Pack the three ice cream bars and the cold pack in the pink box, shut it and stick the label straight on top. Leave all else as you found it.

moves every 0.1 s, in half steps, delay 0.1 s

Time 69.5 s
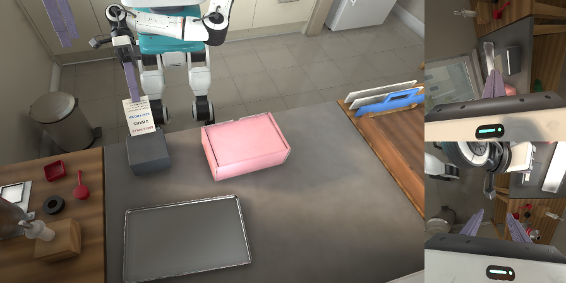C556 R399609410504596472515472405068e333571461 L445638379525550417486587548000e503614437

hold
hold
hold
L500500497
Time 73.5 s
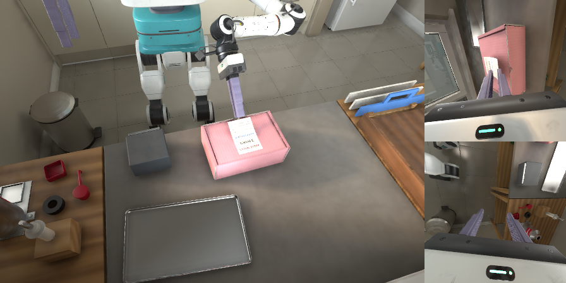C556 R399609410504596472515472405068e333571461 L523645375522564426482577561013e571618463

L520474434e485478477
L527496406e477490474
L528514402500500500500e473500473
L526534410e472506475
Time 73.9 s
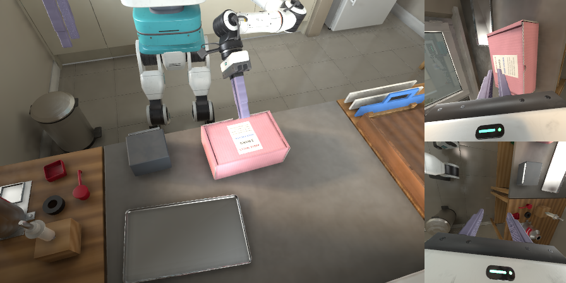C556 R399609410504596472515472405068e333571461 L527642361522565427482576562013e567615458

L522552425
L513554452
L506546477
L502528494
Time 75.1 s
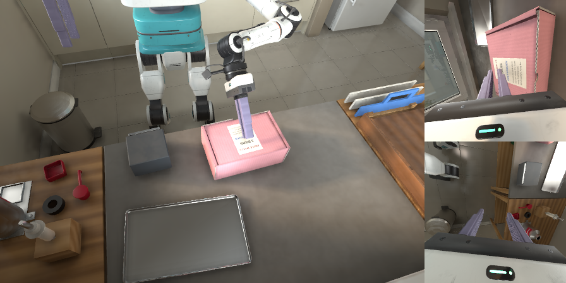C556 R399609410504596472515472405068e333571461 L529652356522564426482577561013e567620459

L499504502
L499488502
L497474507
L489476532
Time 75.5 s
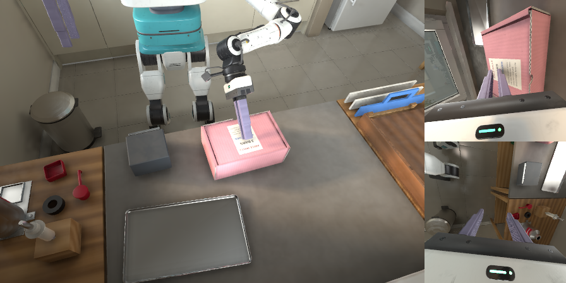C556 R399610410504596472515472405068e333571461 L529652357522564426482577561013e567619458

L486494556
L491518544
L495534519
L498526506
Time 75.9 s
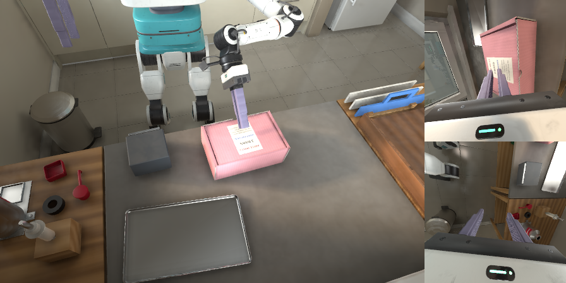C556 R399609410504596472515472405068e333571461 L526652365522564426482577561013e569621462

L499502502500500500537
L498466509e504476495
L494430521
L489416540
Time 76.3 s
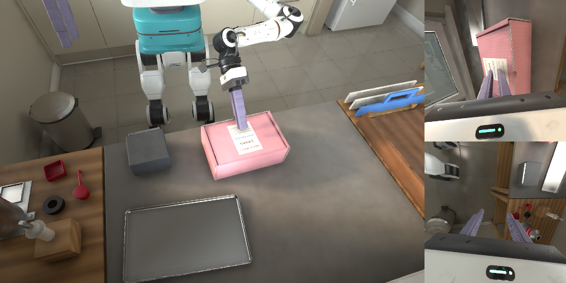C556 R399610410504596472515472405068e333571461 L526649367522564426482577561013e570617461

L483424556
L482432560
L484442559
L490464538
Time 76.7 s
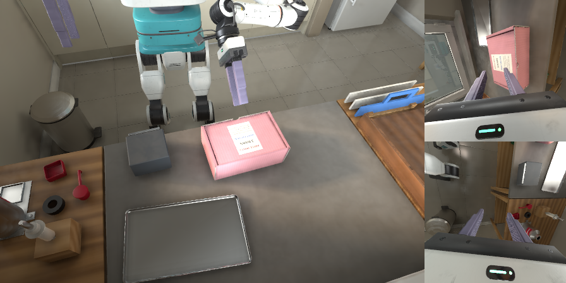C556 R399609410504596472515472405068e333571461 L522633378522564426482577561050e571611461

L497486516
L499498504
hold
hold
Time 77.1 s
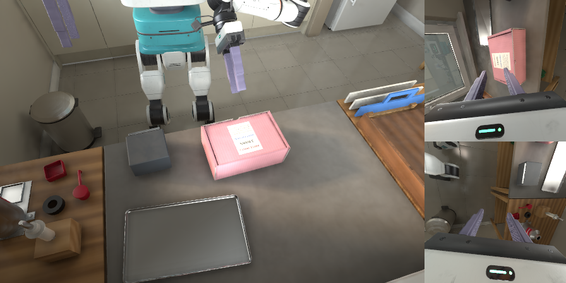C556 R399610410504596472515472405068e333571461 L521630382522564426482577561050e571611461

hold
hold
hold
hold
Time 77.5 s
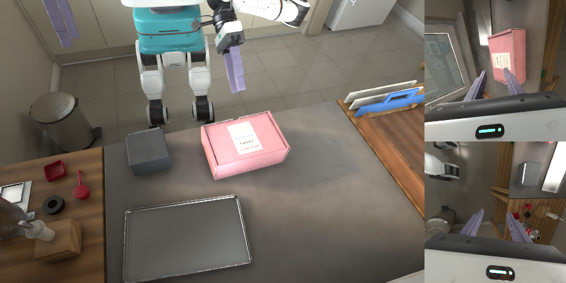C556 R399609410504596472515472405068e333571461 L521630382522564426482577561050e571611461

hold
hold
hold
hold
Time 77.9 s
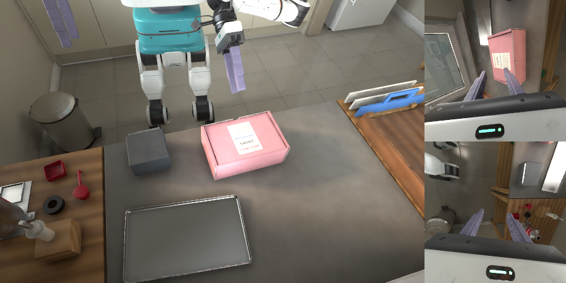C556 R399609410504596472515472405068e333571461 L521630382522564426482577561050e571611461

done
